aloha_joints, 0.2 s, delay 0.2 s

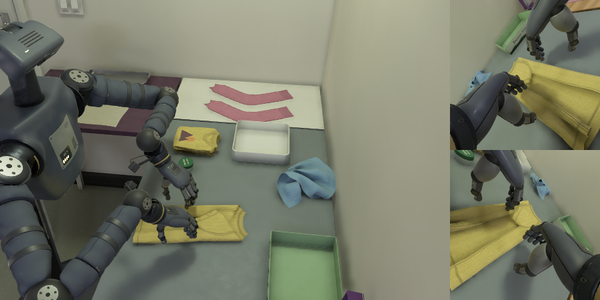R joints 59 51 -72 127 49 -65 37, 452 -104 59, 0 0 -100, 78 62 0, 60, tips 15 9 124, 21 84 125, 4 84 125, -13 85 122, -28 87 109. L joints 63 35 -80 129 35 -85 68, 430 39 59, 0 0 -100, -93 37 0, 59, tips 15 -10 124, 21 -84 125, 4 -84 125, -13 -85 122, -28 -87 109. Torso joints 640. Base. Camera 686 -963 1042, -8 79 -60, 99 11 1
[1.103, 0.613, -1.404, 2.252, 0.607, -1.478, 1.187, 0.62, 0.015, -0.010, 0.124, 0.021, -0.084, 0.125, 0.004, -0.084, 0.125, -0.013, -0.085, 0.122, -0.028, -0.087, 0.109, 1.028, 0.884, -1.259, 2.208, 0.856, -1.135, 0.644, 0.63, 0.015, 0.009, 0.124, 0.021, 0.084, 0.125, 0.004, 0.084, 0.125, -0.013, 0.085, 0.122, -0.028, 0.087, 0.109, 0.640, 0.000, 0.000, 0.000]

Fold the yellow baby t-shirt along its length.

[1.103, 0.613, -1.405, 2.269, 0.600, -1.491, 1.196, 0.62, 0.015, -0.009, 0.124, 0.021, -0.084, 0.125, 0.004, -0.085, 0.125, -0.013, -0.085, 0.122, -0.028, -0.087, 0.110, 1.027, 0.887, -1.258, 2.224, 0.851, -1.143, 0.655, 0.63, 0.015, 0.009, 0.124, 0.021, 0.084, 0.125, 0.004, 0.084, 0.125, -0.013, 0.085, 0.122, -0.028, 0.087, 0.109, 0.640, -0.038, 0.000, 0.000]
